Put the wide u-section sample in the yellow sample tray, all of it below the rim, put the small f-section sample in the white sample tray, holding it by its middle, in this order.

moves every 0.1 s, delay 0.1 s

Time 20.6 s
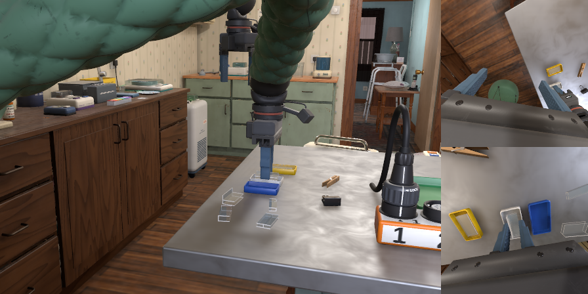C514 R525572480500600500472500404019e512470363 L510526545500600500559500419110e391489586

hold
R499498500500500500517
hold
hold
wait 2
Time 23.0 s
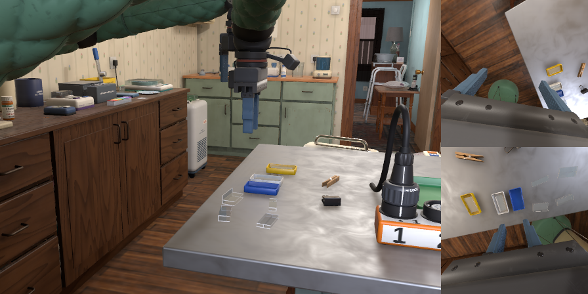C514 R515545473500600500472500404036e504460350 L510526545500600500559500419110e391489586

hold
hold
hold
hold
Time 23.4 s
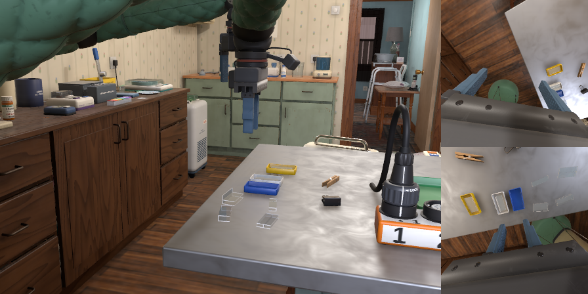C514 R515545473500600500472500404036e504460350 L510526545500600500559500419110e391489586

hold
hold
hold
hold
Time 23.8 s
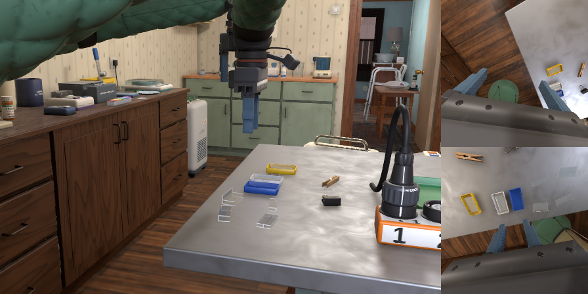C514 R515545473500600500472500404036e504460350 L510526545500600500559500419110e391489586

done
